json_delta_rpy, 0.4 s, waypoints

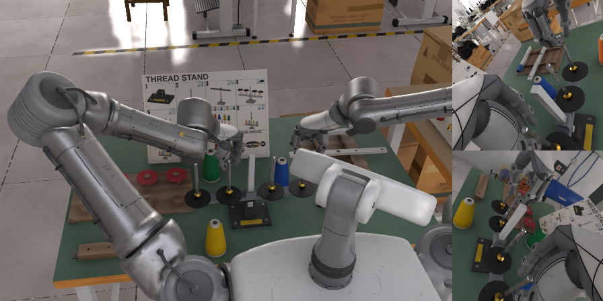R 552 -119 222, -1 -1 -100, 46 89 -1, 17, tips 16 34 134, 26 67 135, 6 67 135, -11 43 71. L 550 99 223, -1 1 -100, -71 71 1, 17, tips 16 -34 134, 26 -67 135, 6 -68 135, -11 -43 71. Base. Camera -358 210 1028, 76 -9 -64, -12 -99 -1

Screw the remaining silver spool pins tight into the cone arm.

{"right": {"position": {"x": 2.3, "y": 0.8, "z": -0.5}, "rotation": {"roll": 0.0, "pitch": -0.1, "yaw": 40.0}, "thumb": {"thumb_x": 0.2, "thumb_y": 0.1, "thumb_z": 0.0}, "index": {"index_x": -0.2, "index_y": 0.4, "index_z": 0.0}, "middle": {"middle_x": 0.0, "middle_y": 0.5, "middle_z": -0.5}, "ring": {"ring_x": 0.0, "ring_y": -0.1, "ring_z": 0.0}}, "left": {"position": {"x": 2.0, "y": -0.9, "z": 0.7}, "rotation": {"roll": -0.7, "pitch": -0.4, "yaw": 40.3}, "grip": 0.17, "thumb": {"thumb_x": -0.4, "thumb_y": 0.1, "thumb_z": 0.0}, "middle": {"middle_x": 0.0, "middle_y": 0.1, "middle_z": 0.0}, "ring": {"ring_x": 0.0, "ring_y": 0.0, "ring_z": 0.1}}, "base": {"forward": 0.1, "left": 0.2, "turn_left": 0.0}}
